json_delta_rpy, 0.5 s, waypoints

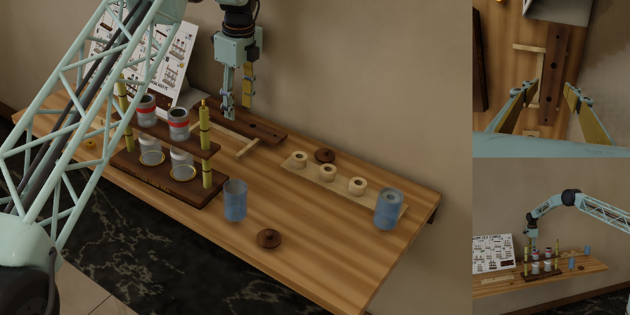R 1071 125 78, 0 0 -100, 96 -26 0, 72. Base. Camera -164 -387 957, 72 30 -63, 39 -92 0

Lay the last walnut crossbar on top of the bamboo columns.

{"arm": {"position": {"x": -0.1, "y": 0.3, "z": -38.6}, "rotation": {"roll": 0.0, "pitch": -0.2, "yaw": -0.1}}, "base": {"forward": 0.1, "left": -0.1, "turn_left": 0.0}}
